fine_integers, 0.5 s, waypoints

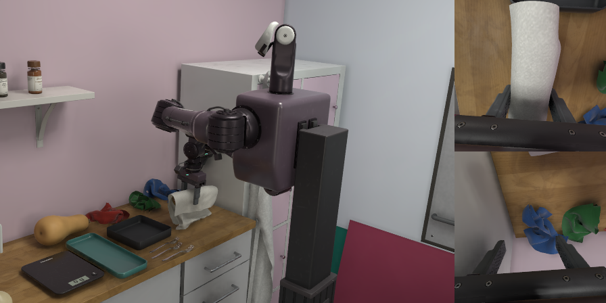R 619 -236 1043, 47 0 -88, 0 100 0, 80. L 491 -86 982, 6 0 -100, 100 0 6, 55. Base. Camera -764 1255 1708, 60 -75 -27, -77 -64 6
61901,-23569,104280,-41,26519,-34,7962,49067,-8572,98163,21915,21875,680,5465,0,0,0

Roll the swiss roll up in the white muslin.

61899,-23568,104281,-41,26518,-28,7962,52385,-8606,95377,21986,21939,466,5307,11,-17,1
